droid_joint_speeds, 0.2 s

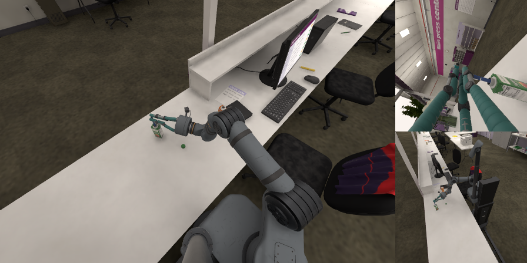R joints -27 -51 78 85 108 97 13, 125 708 196, -51 86 6, 72 47 -52, 12. Torso joints 735. Base. Head 47 59. Camera -14 218 804, 35 38 -86, 73 -68 0

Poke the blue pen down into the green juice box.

[-0.08, 0.10, 0.31, -0.26, -0.04, 0.05, -0.05, 1.00, 0.000, 0.000, 0.000, 0.00, 0.00, 0.00]
